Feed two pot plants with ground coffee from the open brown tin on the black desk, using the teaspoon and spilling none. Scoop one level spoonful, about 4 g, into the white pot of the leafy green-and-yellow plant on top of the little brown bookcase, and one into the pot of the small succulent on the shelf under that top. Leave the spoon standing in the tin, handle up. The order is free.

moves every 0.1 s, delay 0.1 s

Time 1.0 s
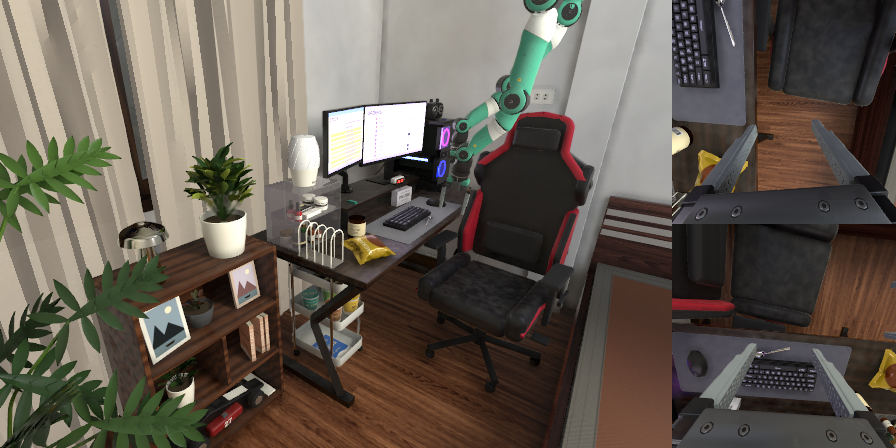C522 R638612658500600500439500421080e682508655 L622629608496599516586512450080e653518577

hold
B500501498
B500504492
B500508484
B501512476
B501516468
B501520461
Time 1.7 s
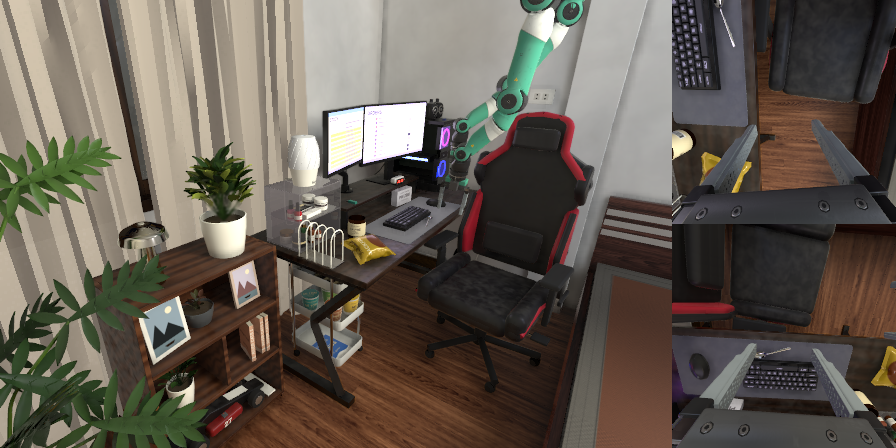C522 R639612658500600500436500424080e682508653 L620629609497599516584512446080e650518577

B501524454
B502527448
B503530441
B503532436
B503534431
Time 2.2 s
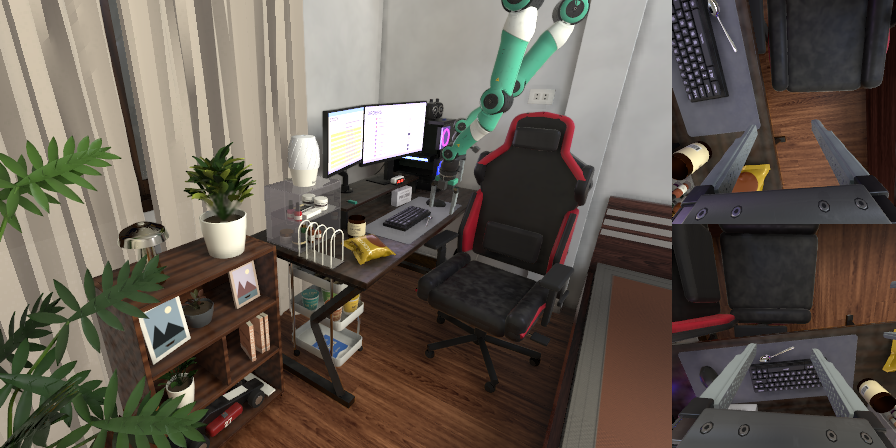C522 R638612657500600500423500436080e680508644 L611629612500599516573512432080e635518575

B504537427
B504539423
B504540420
B504541418
B504542417
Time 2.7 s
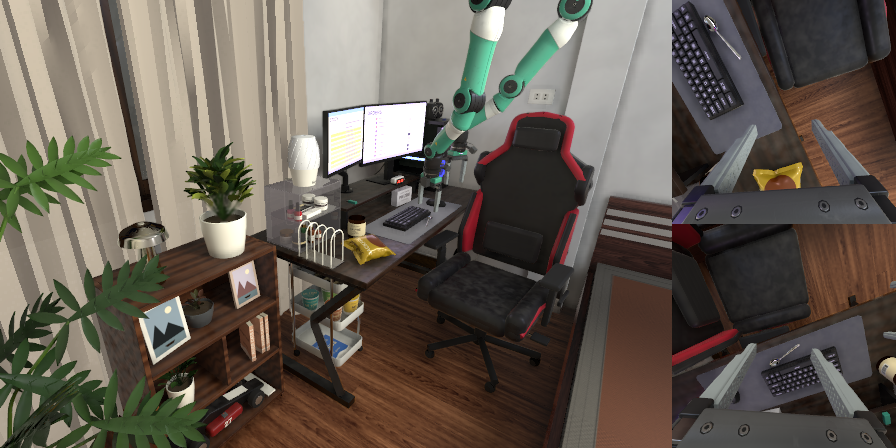C522 R638612656500600500408500460080e674508632 L600629620504599516551512415080e612518578

B504542416
B505542416
B505542418
B504541420
B504539422
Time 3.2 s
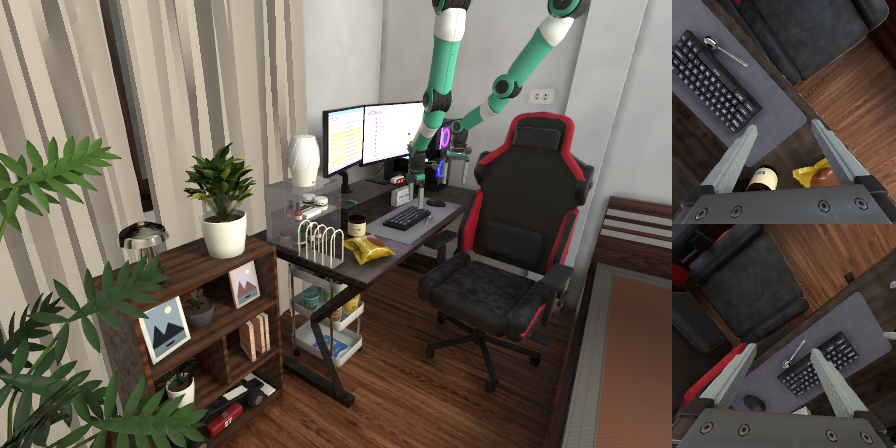C522 R637612655500600500400500491080e664508621 L589629633509599514522512403080e588518589

B504537425
B503536429
B503533434
B503531439
B502528445
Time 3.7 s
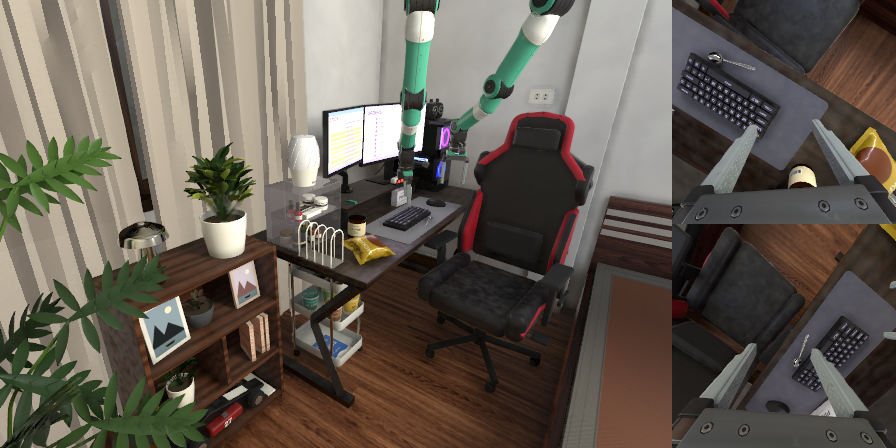C522 R635612654500600500402500518080e653508614 L584629645512599511495511401080e571518604

B501525451
B501521458
B501517465
B501513473
B501510481
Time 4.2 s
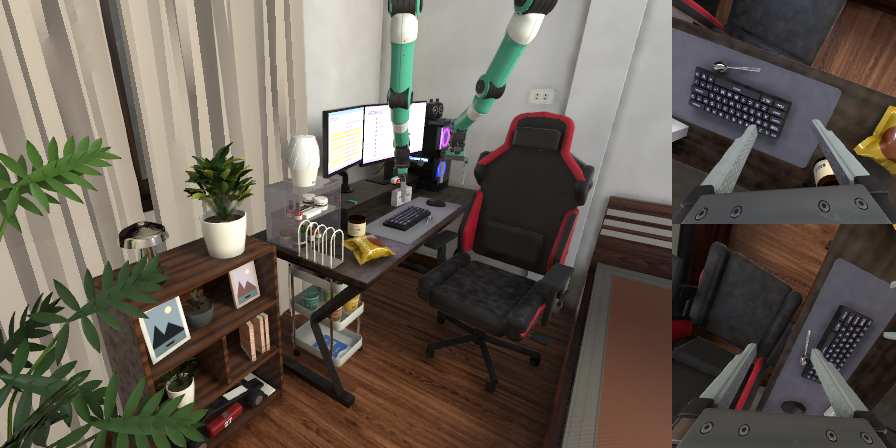C522 R635612654500600500406500535080e644508611 L582629655514599509478512403080e562518616

B500506489
hold
hold
hold
hold
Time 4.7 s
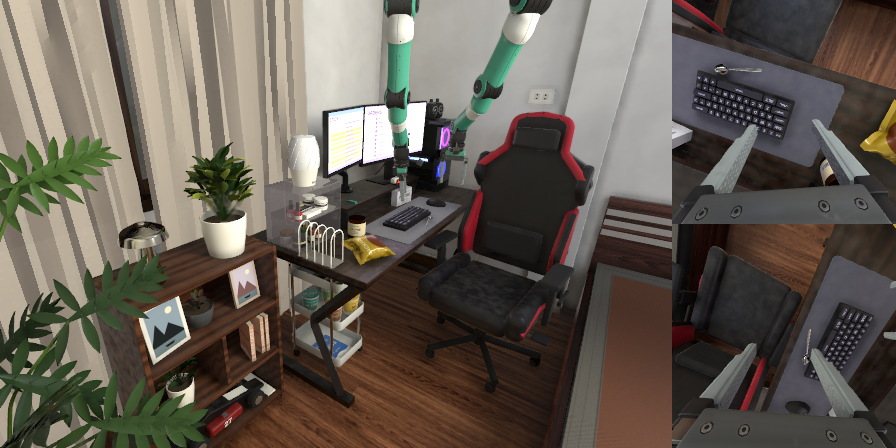C522 R635612654500600500408500539080e643508611 L582629656514599508474512404080e560518618

R507502505504495498460 L503498504501505501460
R514504511508490497460 L506496509503511501460
R520505515511486495460 L508495512504515502460
R521505516511485494460 L509495513504516502460
R520503517512484493471 L509494512504516503460
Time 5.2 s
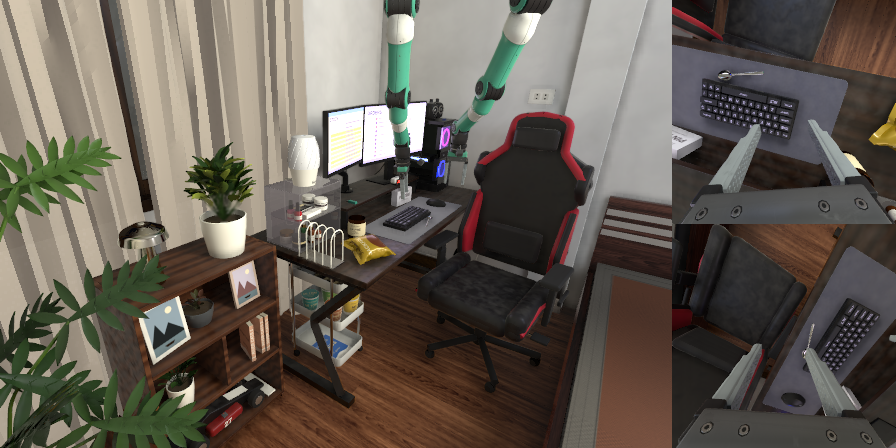C522 R639613657503600508404501529057e644509609 L584628659514599509463514408062e561518619

R519502516511484493500 L509494513504516503500
R517501513511484493500 L510494511504516502500
R516500513510484493500 L510494512504516502500
R515499512510485493500 L510494511504515502500
R515498512510485492500 L511493511504515503500
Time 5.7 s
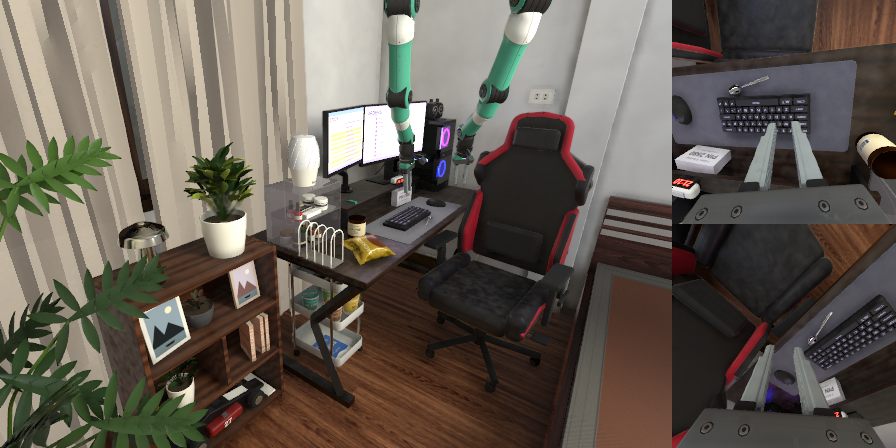C522 R648614664509596527400509503028e646512604 L589625665513598512440518422022e563518622

R513497511509485492500 L511493511504515503500
R512496510509484491500 L511493510504516503500
R511496510509484491500 L511493511504516503500
R510495509509484491500 L512493510504515503500
R509494508508485491500 L513493510504515503500
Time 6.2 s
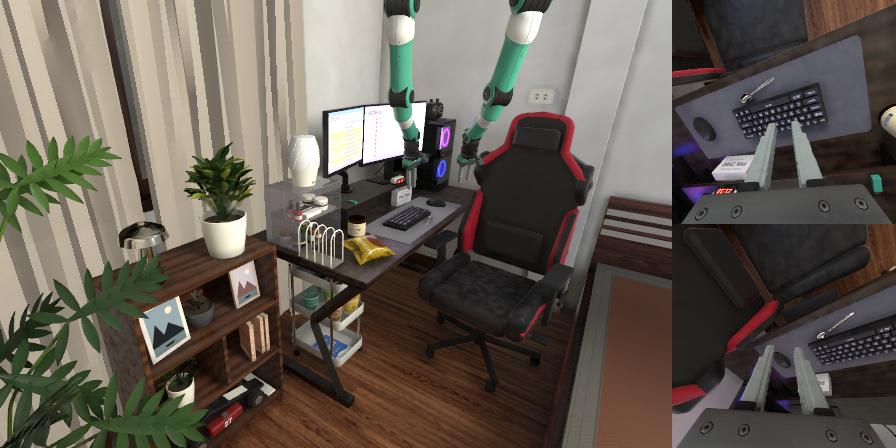C522 R654613669513589544405523480028e648514600 L594622670512598516421519442022e565517623

R507494507508485491500 L513493510504515503500
R505494506508485491500 L512492509504516503500
R505493506508485491500 L513492509505516503500
R504492505508485490500 L513492508505515503500
R503492504507484490500 L514492508505515503500
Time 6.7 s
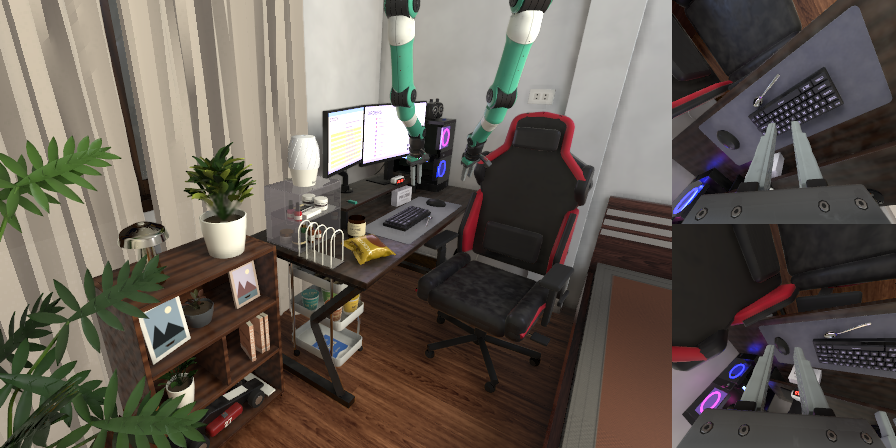C522 R657610672512580558417541462028e650515595 L600618674512597520408518465022e567517625

R501492503507484490500 L514491508504515503500
R500491502507485490500 L514491508504515504500
R499491502508485490500 L514491507504515504500
R499491501508485490500 L515491507505515504500
R498491500507485489500 L516491507505515503500
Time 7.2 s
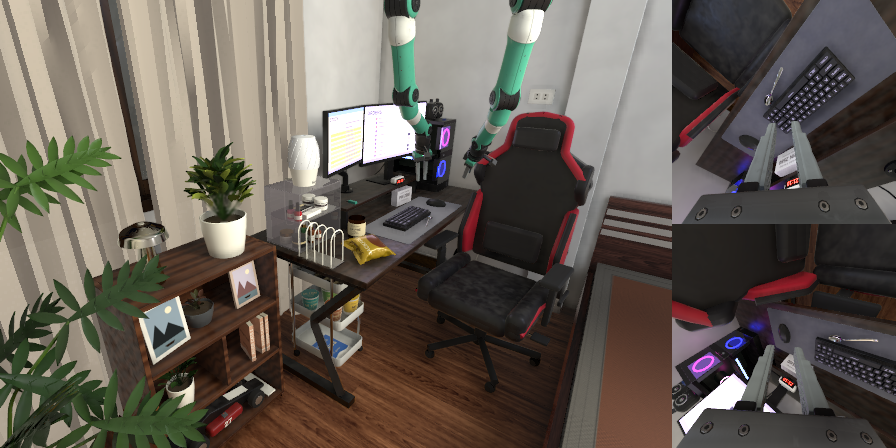C522 R658606674509571570437558448028e651517590 L607614678511596524401514490022e570516626

R496491500507485489500 L516491507505516503500
R494491498507485489500 L515491506504516504500
R494491497507485490500 L515490505504515504500
R492490496507485489500 L516489505505515504500
R491490496508484489500 L517489505505515504500
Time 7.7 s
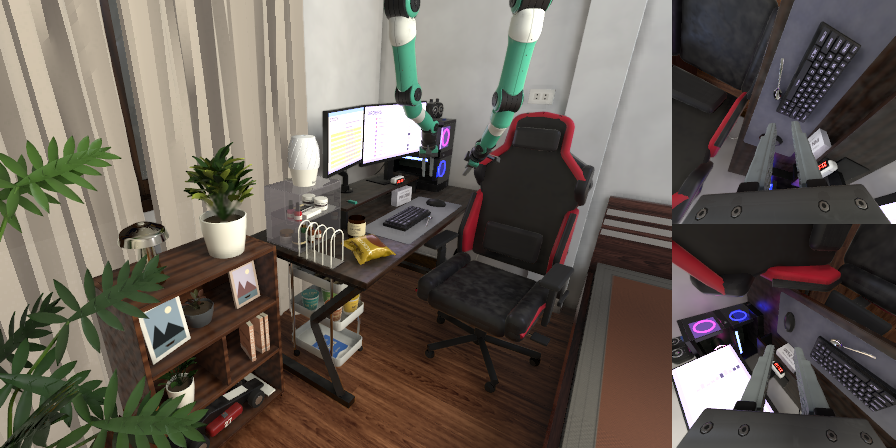C522 R656602674502562579463574443028e651518585 L614609681512595528402508517022e572515627

R491491495507485489500 L517490504505515504500
R492493495506487491500 L515491503505513504500
R494495497504492494500 L509494501503508502500
L504497501
L501500501500501500500
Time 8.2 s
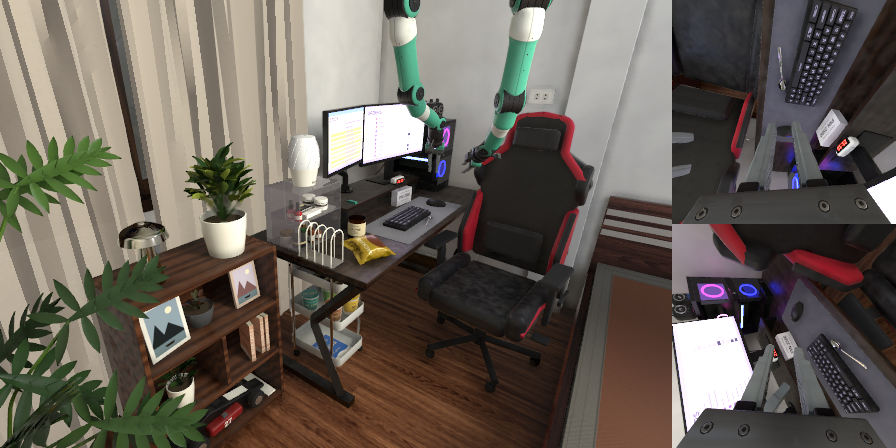C522 R652598671493554584488583446028e651518581 L621605682514593533407500538022e575515627

L500500500
L500500500
R500501500 L500501500
R500505500e500505500 L500505500e500505500
R500510500e500510500 L500510500e500510500
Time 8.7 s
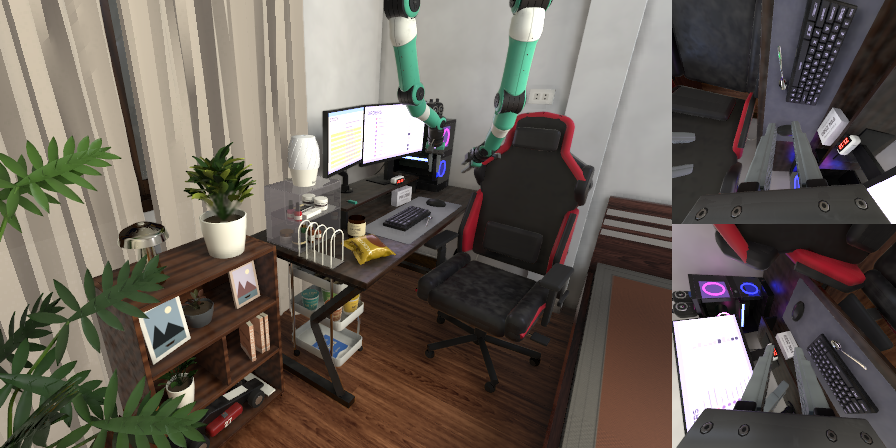C522 R652598671493553584489583446028e651518581 L621605682514593533408500539022e575515627

R500516500e500517499 L500516500e499517499
R500521500e500521500 L500520500e500521500
R500526500e501523503 L500525500e501523501
R500530500e501523510 L500530500e503522503
R500528500e501523507 L500528500e503522502
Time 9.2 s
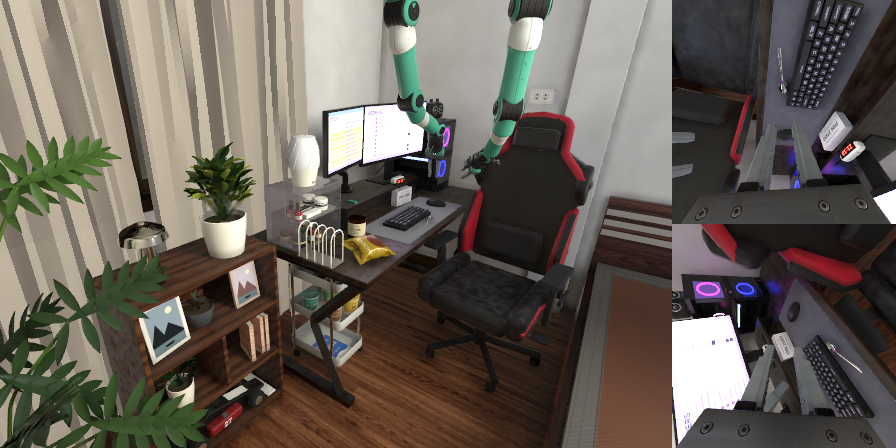C522 R652606671493554584489583446028e651526581 L621613682514593533408500539022e575522627

R500525500e500523503 L500524500e501523501
R500523500e500523500 L500523500e500523500
R500524500e500523501 L500524500e500523500
R500523500e500524499 L500522500e500524500
R499523500e500523500 L500523500e499524499
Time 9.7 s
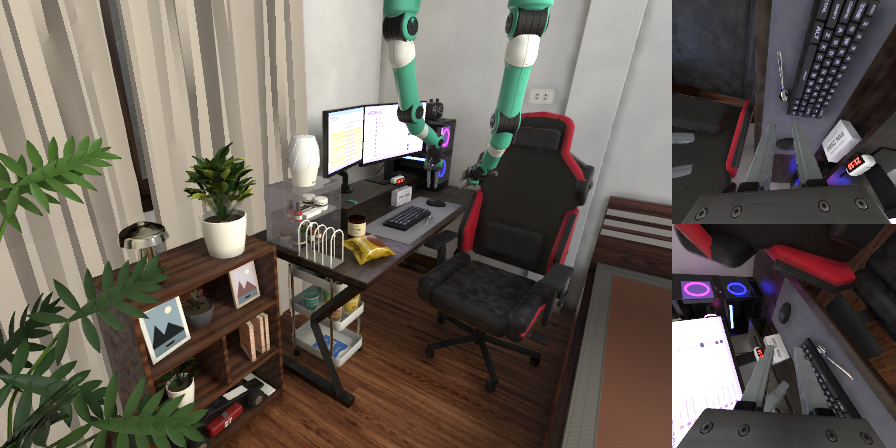C522 R652619671493553584489583446028e651537583 L621625682514593533408500539022e576533628

R499523499e500524499 L500523499e499524499
R500524500e500523501 L500524500e500523500
R500523500e500523499 L500522500e500524500
R500523500e500523500 L500523500e500523500
R500524500e500523501 L500523500e501523501
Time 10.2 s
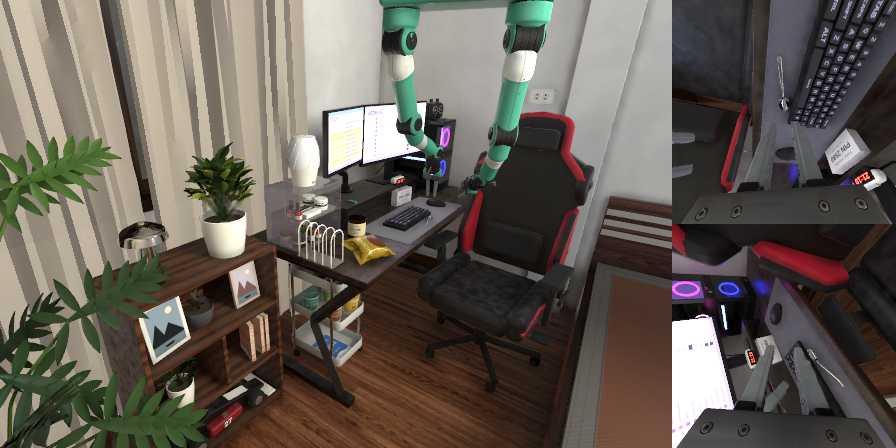C522 R652630671493553584489583446028e651548583 L621637682514593533408500539022e576544628

R500523500e500523500 L500523500e500523500
R500522500e500523499 L500522501e500523500
R500522500e500523498 L500522500e500523500
R500523500e500523500 L500523500e500523500
R500523500e500523500 L500523500e500524500
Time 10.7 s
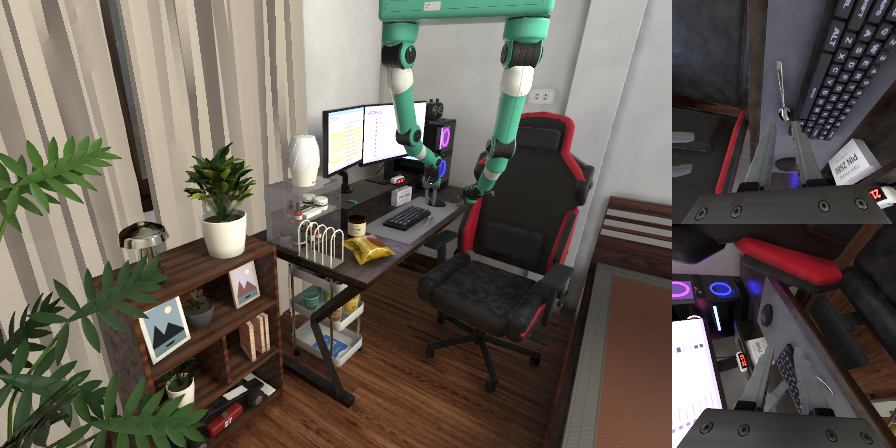C522 R652641671493554584489583446028e651559583 L621647682514593533408500539022e576555628

R500523500e500523500 L500523500e500523500
R500523500e500523500 L500523500e500523500
R500522500e500523498 L500522500e499524499
R500518500e499524493 L500518500e497525497
R500514500e499521491 L500513500e496522496
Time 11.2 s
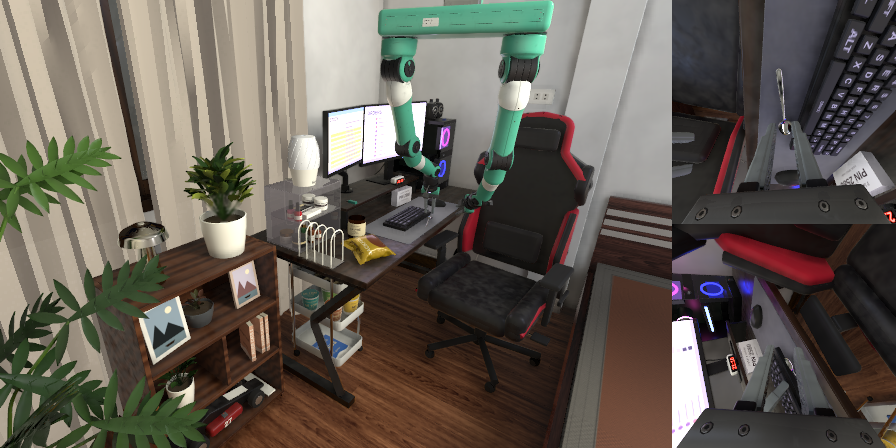C522 R652652671493553584489583446028e651570583 L621658682514593533408500539022e576567628

R500508500e499513494 L500508500e498513498
hold
L500501500
hold
hold
L500507500
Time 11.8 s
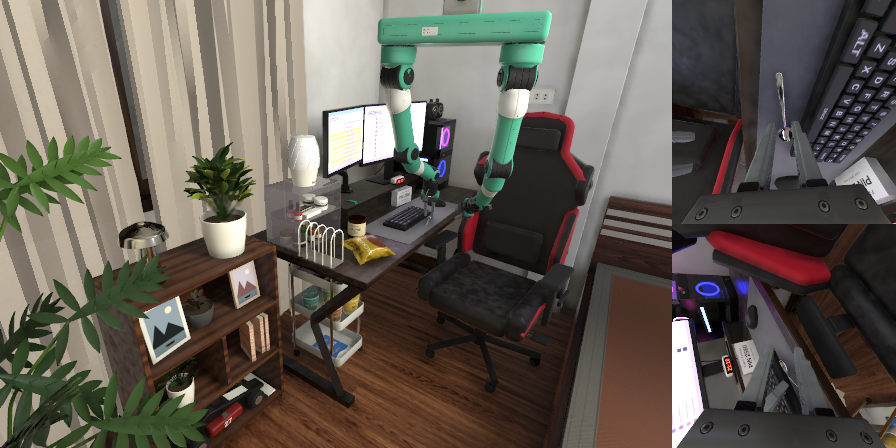C522 R652655671493554584489583446028e651575580 L621662682514593533408500539022e575572627

L501513501
L501516502
L501515503
L501513502
L501510501
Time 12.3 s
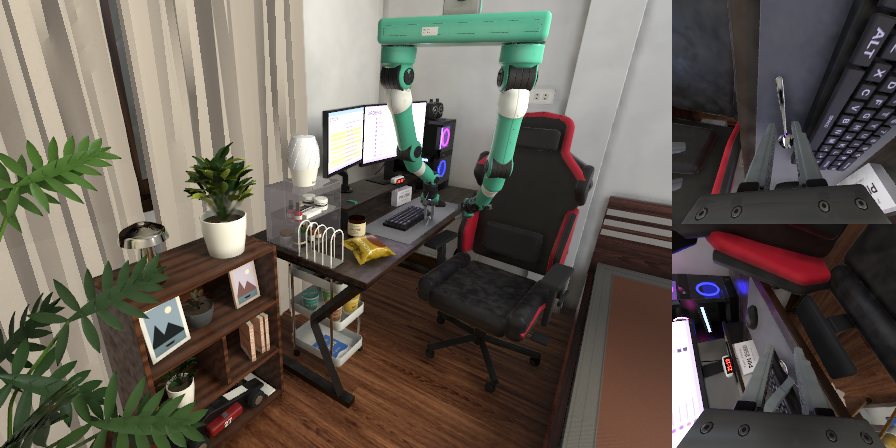C522 R652655671493553584489583446028e651575580 L622667683514593533408500539022e579570631

hold
R500500500 L500502500
hold
hold
L500500500500500500496
hold
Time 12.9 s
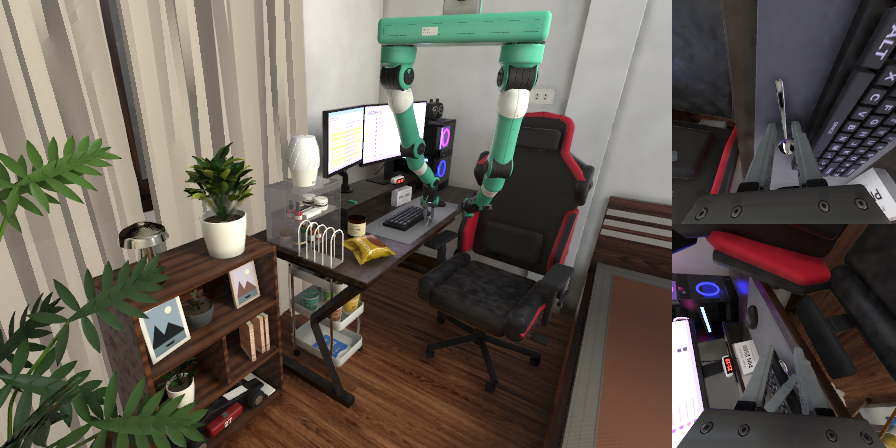C522 R652655671493553584489583446028e651575580 L622670683514593533408500539022e582568634

hold
L500500500500500500496
hold
L500500500500500500497
hold
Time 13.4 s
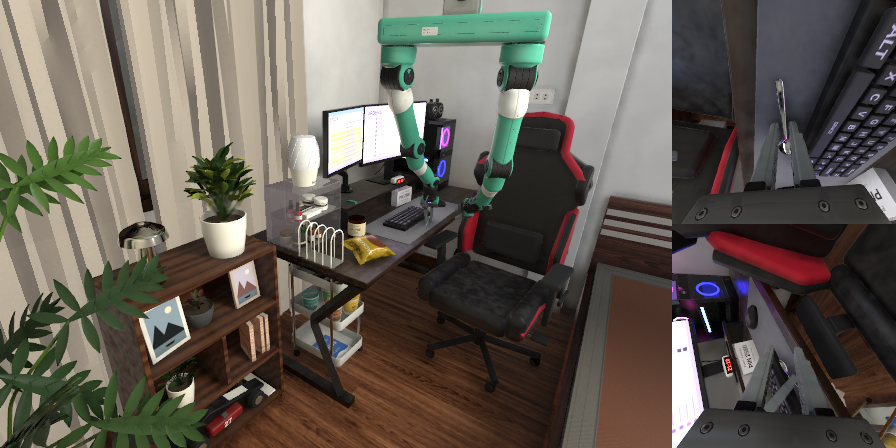C522 R652655671493553584489583446028e651575580 L622670683514593533408500539014e582568634

L500500500500500500497
hold
L500500500500500500497
hold
hold
